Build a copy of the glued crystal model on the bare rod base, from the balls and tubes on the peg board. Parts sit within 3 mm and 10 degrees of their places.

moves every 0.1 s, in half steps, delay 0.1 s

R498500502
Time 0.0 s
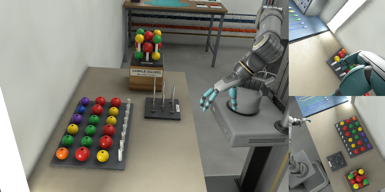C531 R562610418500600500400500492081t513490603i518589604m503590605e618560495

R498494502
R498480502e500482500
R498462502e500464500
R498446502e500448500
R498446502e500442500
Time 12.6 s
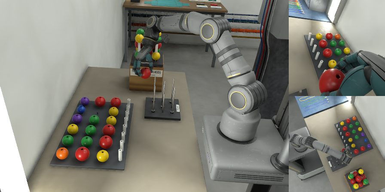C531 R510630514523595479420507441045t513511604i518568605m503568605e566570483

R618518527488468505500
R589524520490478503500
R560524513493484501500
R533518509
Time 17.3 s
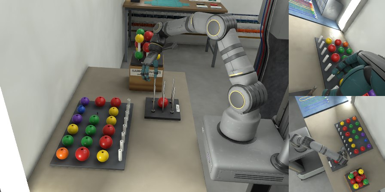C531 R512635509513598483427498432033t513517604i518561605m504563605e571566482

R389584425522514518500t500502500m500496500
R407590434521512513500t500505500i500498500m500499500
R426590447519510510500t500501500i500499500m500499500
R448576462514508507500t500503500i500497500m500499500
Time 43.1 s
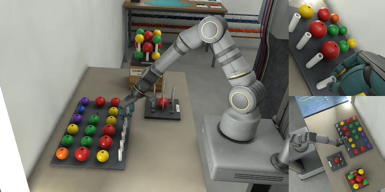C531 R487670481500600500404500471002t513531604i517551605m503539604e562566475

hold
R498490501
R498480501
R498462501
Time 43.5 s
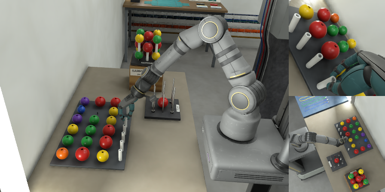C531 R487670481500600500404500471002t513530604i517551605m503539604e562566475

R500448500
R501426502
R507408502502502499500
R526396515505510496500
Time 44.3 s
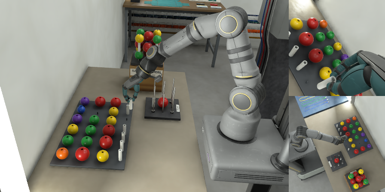C531 R494646486503600503402503479002t513530604i517551605m503539604e573556462

R611408572500536497500
R617418579495534504500
R621428584494532508500
R624442587492524509500
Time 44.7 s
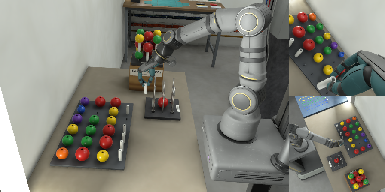C531 R510632496504600503400504496002t513530604i517551605m503539604e586551454

R626456590495516507500
R626476593
R622494591498504501500
R606516581
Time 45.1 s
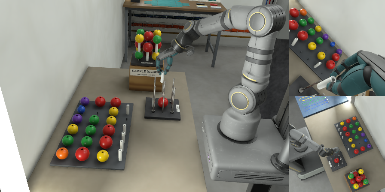C531 R528626509500600500400500505002t513530604i517551605m503539604e594550450

R583534566
R553556545
R529570526
R512568511
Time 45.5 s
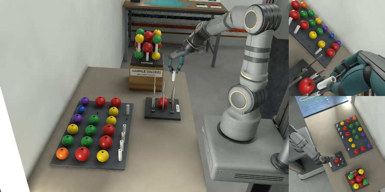C531 R541631519500600500400500505002t513530604i517551605m503539604e592551454

R504556505
R500536500
Rt500506498i500495499
hold
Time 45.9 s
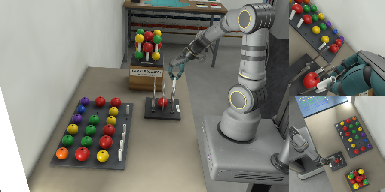C531 R542639520500600500400500505002t513530604i517551605m503539604e590551458

hold
hold
hold
hold
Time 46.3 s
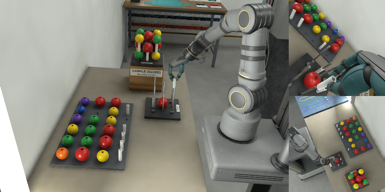C531 R542640519500600500400500505002t512531604i518552606m503539604e589551458

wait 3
R498502501497500503500
R498506501495500504500t502505499i500493498
R498510501494500505500
R498516501494500505500
R498518501
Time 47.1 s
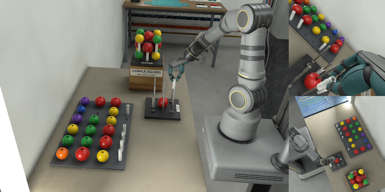C531 R542641519498600498400498505002t512530604i518551605m503539604e589552459

R498520501
R498524501
R500528500
R500540500
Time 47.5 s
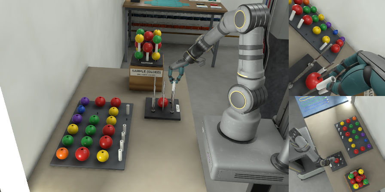C531 R541644520497600496400497505002t512530604i518551605m503539604e587552462

R500554500
R497574500
R497588500
R497592500
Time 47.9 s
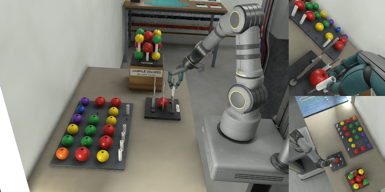C531 R542652519497600496400497505002t512530604i518550605m503539604e585554465

R499588498
R500570500
R500550500
hold
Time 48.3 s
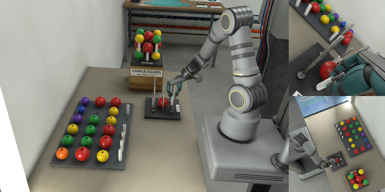C531 R542664519497600496400497505002t512530605i518550605m503539604e581558473

hold
hold
R497502500
Rt502507498i499496499
hold
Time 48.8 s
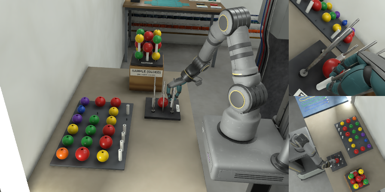C531 R542667519497600496400497505002t512530605i518550605m503539604e579559476

Rt502506498i499497499
R497498500t501502499i500499499
R498494501t500499500i501500500m500501500
R498492501t500499500i501501500m500502500
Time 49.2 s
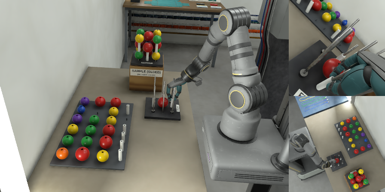C531 R542667519497600496400497505003t512529605i518551605m503539604e579559476

R500490500t500498500i500502500m500503500
R500484500t500498500i500503500m500503500
R499472498t500495500i500506500m500508501
R499450498t500497500i500504500m500512501
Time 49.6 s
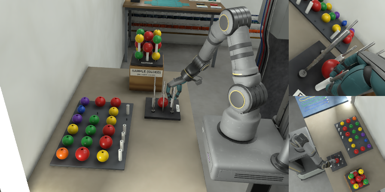C531 R542665520497600497400497505007t512527605i518553605m503541604e580559475

R497424500i499500500
R498396501
R498376501m500503501
R496376498i500499500
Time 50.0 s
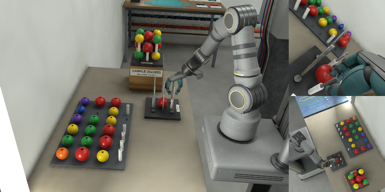C531 R541656519497600497400497505017t512524605i518555605m503553605e583555469

R487386490t501498500i500502500m500503500
R464406475t501493500i500508500m500508500
R437426458t500487500i500513500m500513500
R409446440t500485500i500515500m500516500
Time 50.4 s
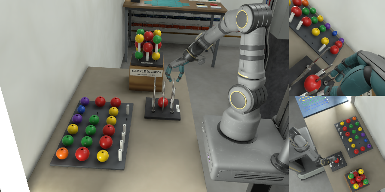C531 R540639518497600497400497505022t513522605i518557605m503557605e589552459

R388462427m500511500
R374478420
R369488416
R366500416
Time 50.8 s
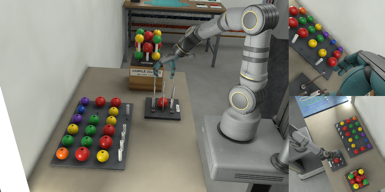C531 R526632509497600496400498505051t513508605i518571605m503572605e591551454

R366508416
R366516416498498501500
R366520416496494501500
R366526416492492499500
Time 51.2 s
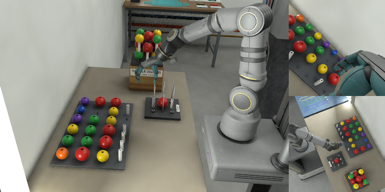C531 R506632497498600496400498505052t513507605i518572605m503572605e586551454

R366530416489490499500
R367534418487488500500
R369538419486486501500
R370542421485486504500
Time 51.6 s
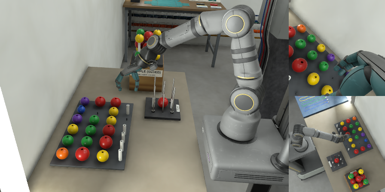C531 R486636484499600492400499501052t513507605i518572605m503572605e574554458

R371546422482486507500
R372550424481486508500
R374552425480488511500
R374556425479488512500
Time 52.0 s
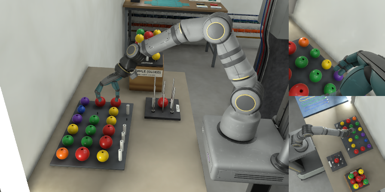C531 R467642472498599483400497494052t513507605i518572605m503572605e560562462

R375558427479490515500
R376564428477490516500
R382566432477492516500
R394568440479494515500
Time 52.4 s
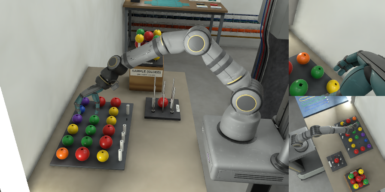C531 R449650461494596473401490488052t513507605i518572605m503572605e546576464

R411564449483496514500
R437556464488498510500
R459544479
R480530491495500504500
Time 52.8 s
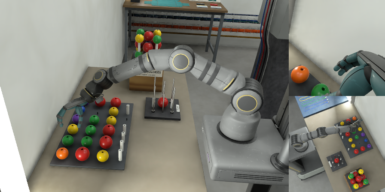C531 R434660451489592463402483487052t513507605i518572605m503572605e536593464

hold
hold
hold
hold
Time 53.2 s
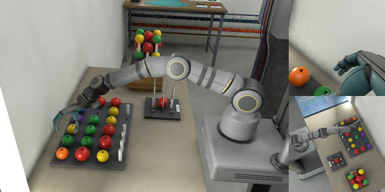C531 R431663450488591461403481487052t513507605i518572605m503572605e534598464

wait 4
R501498502
hold
hold
R501506502
R500516500
R502536499
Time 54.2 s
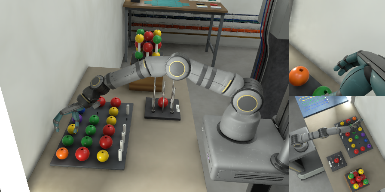C531 R431663450487591461403481487052t513507605i518572605m503572605e534598464

R502550499
R503558500
R501554502t500503500i500498500m500497500
R501544502i500499500m500499500
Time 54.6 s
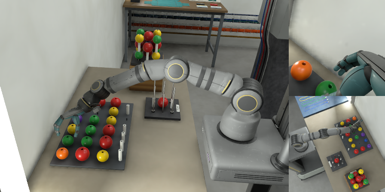C531 R431670450487591461403481487052t513507605i518572605m503572605e534602465

R500530500t500508500i500496500m500498500
R500518500t500503500m500497500
Rt500505500i500496500
Rt500499500i500499500
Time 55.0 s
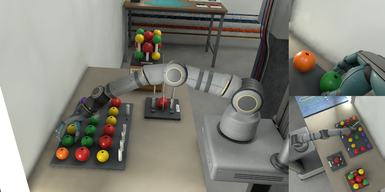C531 R432675450487591461403481487044t513512605i518569605m503570605e533606465

Rt500502500i500498500m500497500
Rt500504500i500495500m500495500
Rm500495500
Rt500501500i500499500m500499500
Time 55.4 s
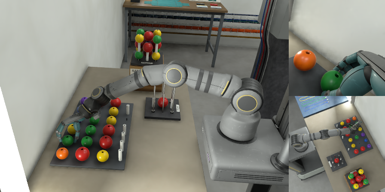C531 R432676450487591461403481487039t513514605i518565606m503565606e533606465

Rt500507499i500497499m500498499
Rt501514498i500493499m500496499
Rt501517496i500490498m500495498
hold
Rt501517496i499488498m501493498
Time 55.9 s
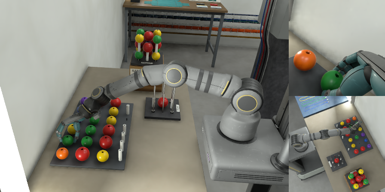C531 R432676450487591461403481487037t513515605i518565605m503565605e533606465

hold
hold
R501490502m500493499
R501478502
R501462502
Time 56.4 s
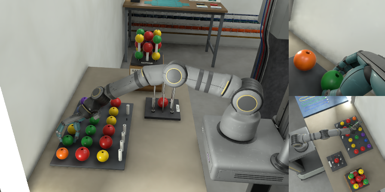C531 R432676450487591461403481487037t513515604i518564605m503565605e533606465

R501446502
R501426502501500502500
R506406501503500500500
R527396504507502496500
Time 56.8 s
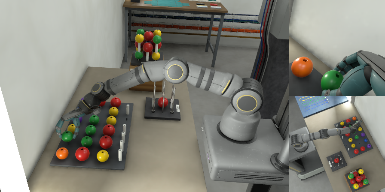C531 R432669450487591462403481487037t513515604i518564605m503565605e534601465

R552390509515504493500
R579392518522506489500
R600394524525508487500
R614400531524512485500
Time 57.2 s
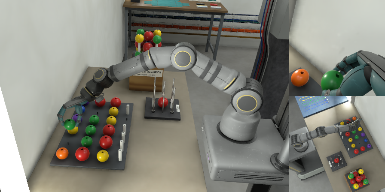C531 R437654451488594467402483487037t513515604i518564605m503565605e539586463

R622404534524514485500
R628412539520516486500
R631420545518516488500
R634428550512518490500
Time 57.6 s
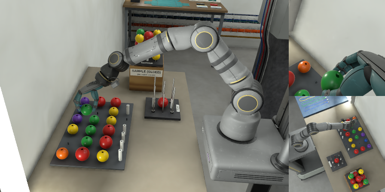C531 R454640456493598480401491492037t513515604i518564605m503565605e554566458

R637436556506520492500
R639444562502520496500
R642452565497520500500
R641460568493520504500t500517496i500489498
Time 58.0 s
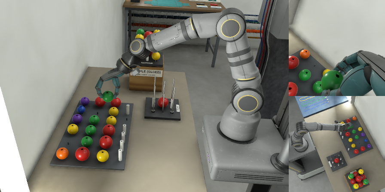C531 R474630464494599485400495502037t513515604i518564605m503565605e572555453

R642468572488522507500
R640478576485522513500
R641486580481522515500
R638496583480522519500
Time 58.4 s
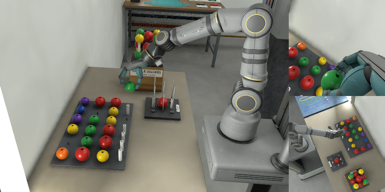C531 R495624474489598481401491513037t513515604i518564605m503565605e590550449

R638504586480520519500
R633512590481518518500
R630522592484514516500
R624532594489510512500
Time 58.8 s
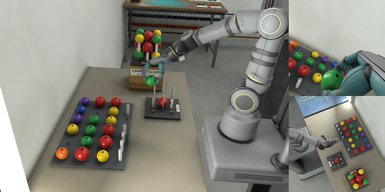C531 R515624486477594474404484525037t513515604i518564605m503565605e601550446

R618542592
R605548587
R589548577
R564544559
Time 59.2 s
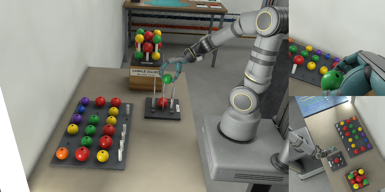C531 R532629499471591470407480530037t512515604i518564605m503565605e599550449

R542536541
R522522523
hold
hold
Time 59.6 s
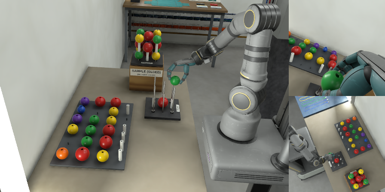C531 R541635507471591470407480530037t512515604i518564605m503565605e592551455

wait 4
R497500500
hold
hold
R494510499
R494520499
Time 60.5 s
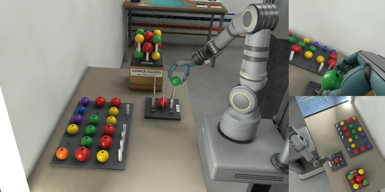C531 R541635507471591470407480530037t512515604i518564605m503565605e592551456

R494528499
R497530500
R497534500
R500542500
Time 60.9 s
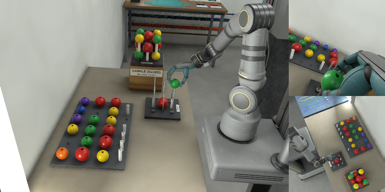C531 R541639507471591470407480530037t513515604i518564605m503565605e590551458

R497564500
R497582500e437526552
R497598500
R497606500t502518497i499490498m501494498
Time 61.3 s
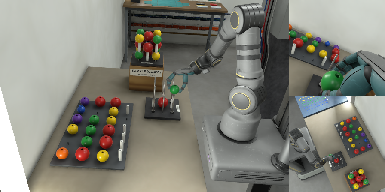C531 R541648507471591470407480530037t512514604i518563605m503564605e584553463

R497608500
R497600500
R497582500
R497558500
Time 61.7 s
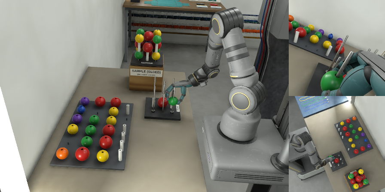C531 R541663507471591470407480529037t513514604i518563605m503564605e573560474

R497534500
hold
hold
hold
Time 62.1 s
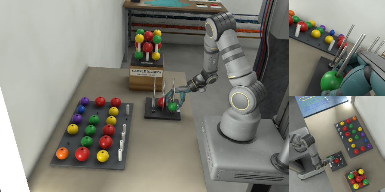C531 R541669507471591470407480530037t513514605i518563605m503564605e569565479

hold
R497498500t500509499i500495500m500497500
R497494500t500499500i500499500m500499500
R497492500i500501500m500501500
R497490500t500499500i500502500m500502500
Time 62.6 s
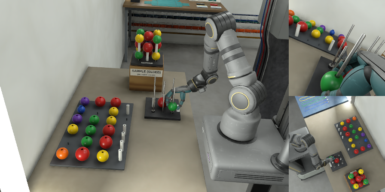C531 R541669507471591470407480530039t513512605i518563605m503564605e569565479

R500482500t500499500i500503500m500503500
R500472500t500498500i500503500m500503500
R500446500t500497500i500504500m500503500
R498420501
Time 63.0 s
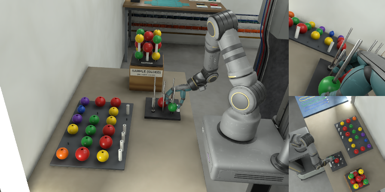C531 R541666507471591470407480530044t513510605i518567605m503567605e570563477

R498388501t500499500m500502500
R498366501
R497362497
R492372494502500499500t500498500i500503500m500503500
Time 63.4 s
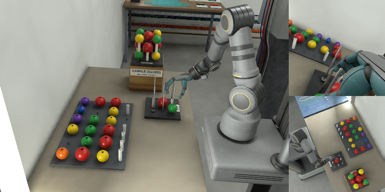C531 R541650507471591471407480530048t513508605i518569605m503569605e579556467

R471390480506498495500
R445406465510498490500
R413422448514498486500
R387436438519498482500
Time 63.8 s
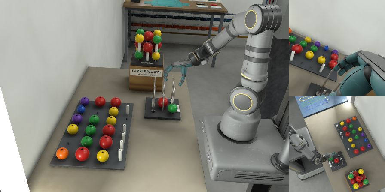C531 R536634504475593473406482528052t513507605i518572605m503572605e593551454

R366452432520498481500
R355466431520500481500
R350482432519500482500
R347496434516502482500
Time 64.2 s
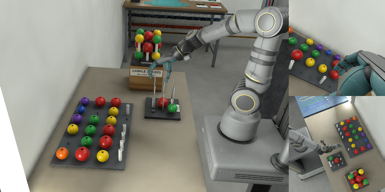C531 R518627495485597482404490526052t513507605i518572605m503572605e599550448

R344510437513502484500
R344522440510502487500
R345532444505502488500
R346540445502502490500
